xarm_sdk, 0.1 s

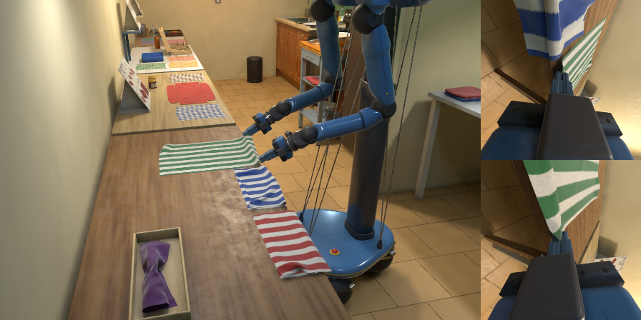R 463 -155 825, 85 0 -52, 52 0 85, 5. L 455 140 825, 81 -28 -51, 48 -17 86, 2. Base. Camera 846 1639 1540, -18 -89 -42, -98 20 -2
right.set_servo_cartesian([463.3, -155.5, 824.6, 121.5, 0.1, 89.9])
right.set_gripper_position(42)
left.set_servo_cartesian([454.8, 140.2, 825.3, 120.9, -0.3, 70.5])
left.set_gripper_position(17)
base.move(0.0, 0.0, 0.0)

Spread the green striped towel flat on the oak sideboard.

right.set_servo_cartesian([463.1, -155.6, 824.6, 121.5, 0.1, 89.9])
right.set_gripper_position(232)
left.set_servo_cartesian([454.8, 140.1, 825.1, 121.2, -0.6, 71.0])
left.set_gripper_position(234)
base.move(0.1, 0.0, 0.0)
